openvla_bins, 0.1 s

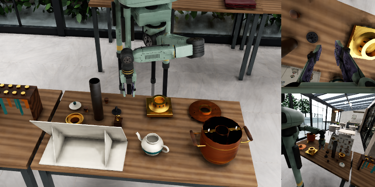R -67 -4 1735, 1 76 65, 98 -12 13, 36. Base. Camera 1243, 0 -77 -64

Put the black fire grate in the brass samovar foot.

114 134 130 128 129 129 77 128 128 128
